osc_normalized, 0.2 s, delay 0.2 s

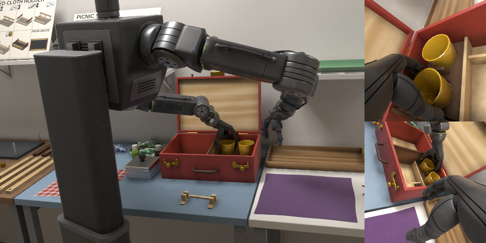R 459 -287 982, 0 0 -100, 47 88 0, 66, tips 13 0 104, 20 79 105, 5 78 106, -8 34 55, -18 33 50. L 578 -22 879, 0 0 -100, -89 45 0, 67, tips 12 0 104, 20 -80 105, 5 -79 105, -8 -34 54, -18 -34 49. Base. Camera -725 -876 1468, 74 61 -29, 61 -78 -8

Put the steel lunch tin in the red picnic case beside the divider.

[0.000, 0.000, 0.000, 0.000, 0.000, 0.000, -0.64, 0.000, 0.000, 0.000, 0.000, 0.000, 0.000, 0.000, 0.000, 0.000, 0.000, 0.000, 0.000, 0.000, 0.000, 0.000, 0.003, 0.006, 0.029, 0.000, 0.000, 0.000, -0.65, 0.000, 0.000, 0.000, -0.002, 0.008, 0.000, 0.000, 0.000, 0.000, 0.000, 0.000, 0.000, 0.000, 0.000, 0.000, 0.000, 0.000, 0.000]
